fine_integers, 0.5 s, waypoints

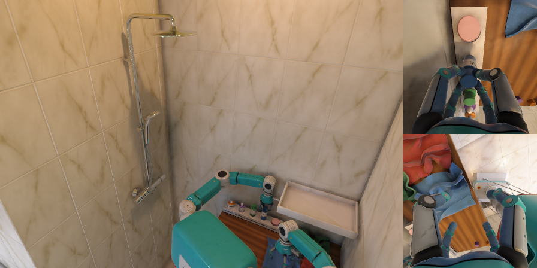R 302 -233 187, 0 0 -100, -71 70 0, 81, tips 0 -47 123, 47 0 123, 0 47 123, -47 0 123. L 548 68 133, 1 0 -100, -37 -93 0, 21, tips 0 15 122, 18 0 122, 0 -20 122, -17 0 123. Base. Camera -506 -622 1357, 53 69 -49, 79 -61 0
30197,-23274,18674,12090,-28970,-14,8118,0,-4745,12328,4714,0,12300,0,4713,12301,-4749,0,12334,54775,6820,13335,30838,-5941,219,2149,0,1526,12206,1805,0,12206,0,-1963,12241,-1686,0,12250,0,0,0

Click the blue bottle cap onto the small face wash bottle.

30235,-23277,18666,12087,-28962,-17,8141,0,-4788,12351,4718,0,12355,0,4719,12355,-4778,0,12335,54737,6811,12086,30832,-5947,183,671,0,-1160,10202,-1981,0,9065,0,1916,9118,2217,0,8997,20,4,1
